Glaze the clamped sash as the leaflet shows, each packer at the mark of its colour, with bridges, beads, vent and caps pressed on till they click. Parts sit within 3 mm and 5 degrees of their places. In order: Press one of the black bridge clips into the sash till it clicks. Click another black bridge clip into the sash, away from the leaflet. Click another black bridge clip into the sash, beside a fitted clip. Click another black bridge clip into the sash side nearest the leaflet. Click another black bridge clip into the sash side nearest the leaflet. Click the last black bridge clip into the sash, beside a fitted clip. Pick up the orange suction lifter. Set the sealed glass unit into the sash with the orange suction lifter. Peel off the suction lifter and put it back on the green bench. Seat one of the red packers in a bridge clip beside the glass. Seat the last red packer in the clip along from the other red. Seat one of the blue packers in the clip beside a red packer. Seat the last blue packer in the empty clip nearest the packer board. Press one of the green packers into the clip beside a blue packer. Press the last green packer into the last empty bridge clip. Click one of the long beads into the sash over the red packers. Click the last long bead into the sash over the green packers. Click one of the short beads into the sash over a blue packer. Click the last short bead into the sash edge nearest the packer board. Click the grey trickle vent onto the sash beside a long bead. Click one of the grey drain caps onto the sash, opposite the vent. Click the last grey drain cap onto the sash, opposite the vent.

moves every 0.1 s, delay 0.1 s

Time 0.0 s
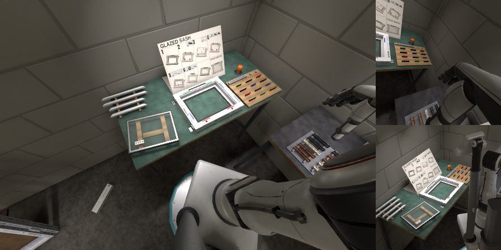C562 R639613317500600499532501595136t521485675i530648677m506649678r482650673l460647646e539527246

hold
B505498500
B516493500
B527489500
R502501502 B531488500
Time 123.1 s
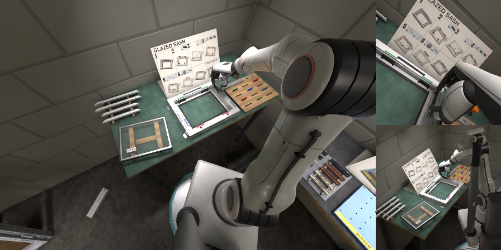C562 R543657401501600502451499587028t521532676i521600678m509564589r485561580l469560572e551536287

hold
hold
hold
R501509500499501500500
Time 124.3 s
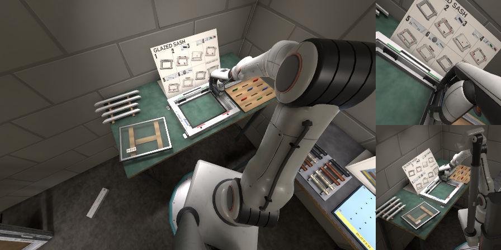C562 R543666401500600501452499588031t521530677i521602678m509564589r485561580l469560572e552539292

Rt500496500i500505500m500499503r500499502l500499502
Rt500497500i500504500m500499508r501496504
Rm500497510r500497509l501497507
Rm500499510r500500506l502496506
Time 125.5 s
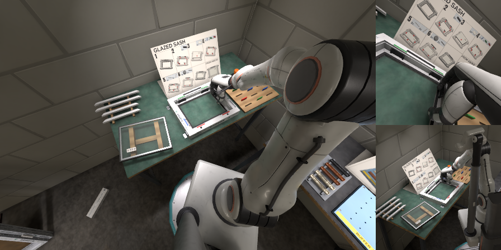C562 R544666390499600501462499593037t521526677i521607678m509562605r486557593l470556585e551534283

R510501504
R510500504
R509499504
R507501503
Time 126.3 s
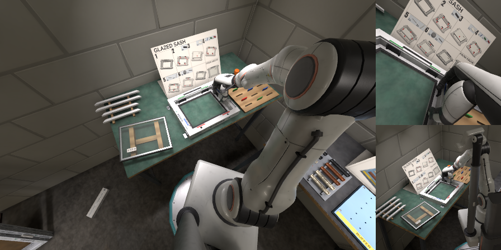C562 R548667392499600501461499592035t521526677i523604678m509562605r486557593l470556585e552536286

R497499496i497504499
R491494493t501498500i497505499
R492482494t500493500i497511499
R497471496t500497500i500503500
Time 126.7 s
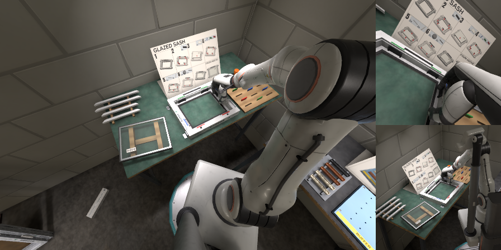C562 R545664390500600501462500592040t521524677i520610677m509562605r486557593l470556585e551534281

R500471498t500493500i501505501
R500478499t500494500i501504501
R500488499i501504500
hold
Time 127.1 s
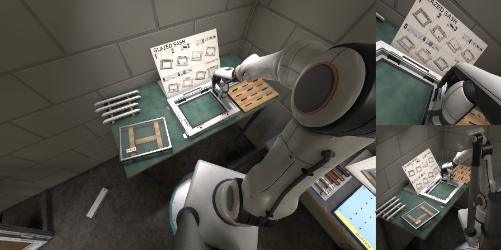C562 R545655390500600501462500592051t521517677i521616678m509562605r486557593l470556585e550532276

hold
hold
Rt500496500i501505501m500500506
Rt500487501i505515502m499502528
Rt500478501i507525501m498531559
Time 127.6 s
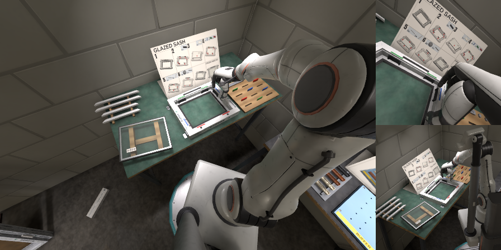C562 R545655390500600500462500592059t521511677i523623679m509561615r486557593l470556585e550532276

Rt501479500i508524499m499576563
Rt500481497i508515497m501574540
Rm502552512
Rt500494498m502523500
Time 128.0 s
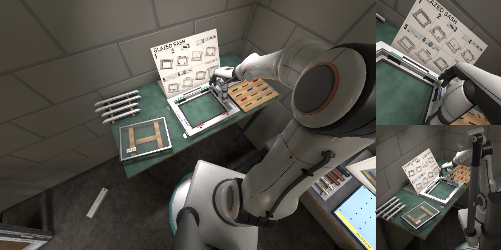C562 R545655390500600500462500592136t521486676i533648677m508639678r486557593l470556585e550532276

hold
hold
R507495509498507499500t500508502i500493501m500496500
R514492519495514499500t500509502i500491501m500494500
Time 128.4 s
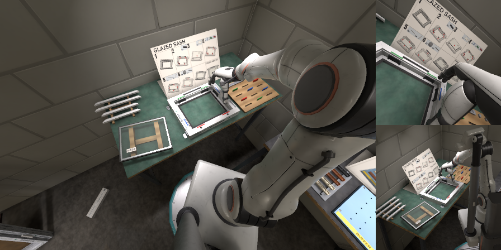C562 R546654392501600499466501594136t521486675i534646677m509648678r486557593l470556585e550532277

R517492525494517499500t500513501i500488501m500489500
R518495526494518499500t500513500i500488500m500488500
R518495526495519498500t500510500i500489500m500488500
R521496529495521498500t500511500i500489500m500488500
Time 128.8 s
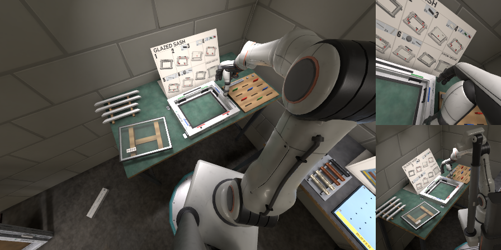C562 R553652403500599489492511599108t521502677i534630678m509634678r486557593l470556585e550536285

R525496534496524499500t500513500i500488500m500488500
R529497538496527500500t500512500i500488500m500488500
R531497541498530499500t500510500i500488500m500488500
R532498542501531498500t500509500i500488500m500488500
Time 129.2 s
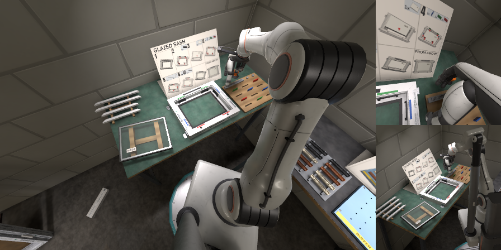C562 R565651419493598483532518593079t522516677i534615678m509619678r486557593l470556585e552545300

R532499542504532497500t500509500i500495500m500489500
R532501541506532495500t500502500i500496500m500495500
R529502540507530492500t500502500m500496500
R526502538508528491500t500499500i500499500m500499500
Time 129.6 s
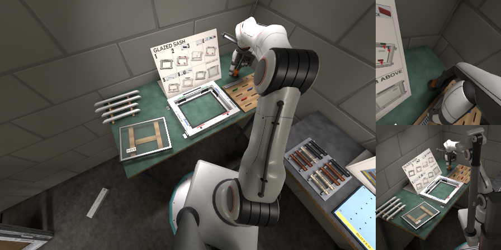C562 R578652437492599493572510569064t522522677i534608678m509609678r486557593l470556585e552558314

R521501530506522492500t500507499i500496499m500496499r500500499l500500498
R515501520504516494500t500502500i500499500m500499500r500500501l500499500
R508500510t500505500i500497500m500497500r500500499l500500499
R502500502501502498500t500499500i500501500m500501500r500500501l500500501
